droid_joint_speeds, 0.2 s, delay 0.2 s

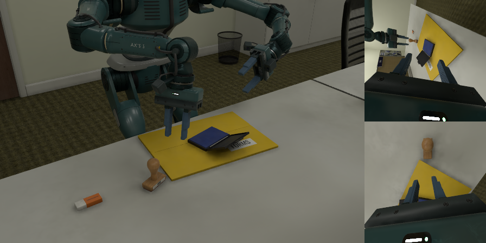R joints 85 32 -85 64 73 -90 -93, 611 -271 107, 12 -18 -98, -82 -57 0, 33. L joints 59 51 -70 100 122 -39 31, 490 67 129, 18 -90 -41, -8 40 -91, 66. Torso joints 309. Camera 1288 -694 584, -73 48 -49, 55 84 0

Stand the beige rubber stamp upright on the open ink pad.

[0.03, -0.05, 0.06, -0.56, 0.00, 0.05, -0.37, 0.43, 0.00, 0.00, 0.00, 0.00, 0.00, 0.00, 0.00, 0.40, 0.000]
